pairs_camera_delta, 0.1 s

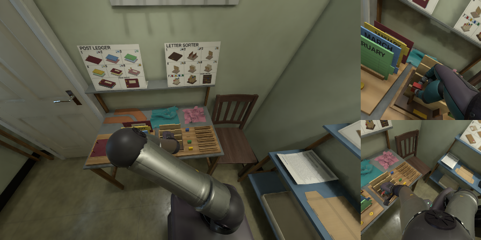R -116 150 859, -24 51 82, -12 -86 50, 2, tips 15 34 125, 16 58 126, 6 44 65, -10 42 58, -22 41 53. Base. Camera 867, 0 -67 -75

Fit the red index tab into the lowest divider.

position x=+0 y=+1 z=+2 rotation rx=-1.6 ry=-2.6 rz=+2.3 grip=-2 thumb thumb_x=+1 thumb_y=+8 thumb_z=-2 index index_x=+1 index_y=-6 index_z=-2 middle middle_x=+0 middle_y=+0 middle_z=+0 ring ring_x=+0 ring_y=+0 ring_z=+0 little little_x=+0 little_y=+0 little_z=+0
